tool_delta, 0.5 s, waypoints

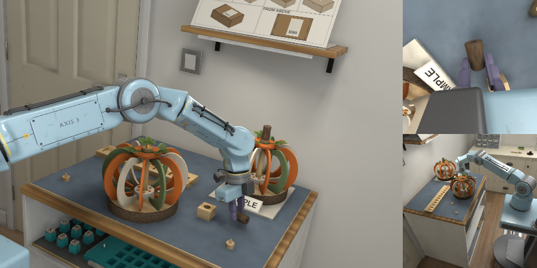R 176 565 955, 19 97 -18, -68 0 -73, 24. Base. Camera 610, 4 34 94, 99 -12 0

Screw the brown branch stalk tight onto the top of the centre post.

R474530415508469434494 B500500500
